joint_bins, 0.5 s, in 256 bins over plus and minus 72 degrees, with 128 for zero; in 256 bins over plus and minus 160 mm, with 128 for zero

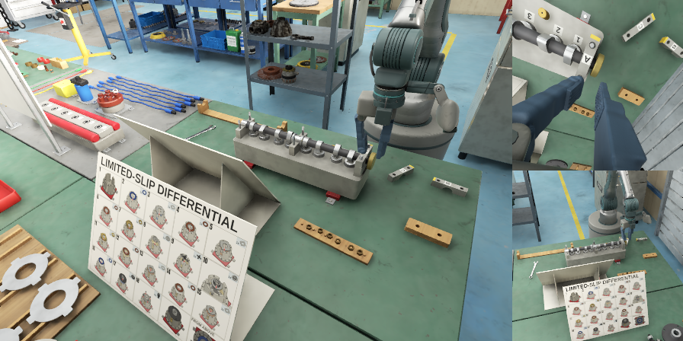R joints 0 13 110 3 56 -10, 500 7 173, 1 4 -100, -14 99 4, 24. Torso joints 83. Base. Camera 1151 114 633, -61 -46 -64, -56 83 -7

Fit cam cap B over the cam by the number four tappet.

101 122 146 127 117 95 79 128 128 128 128
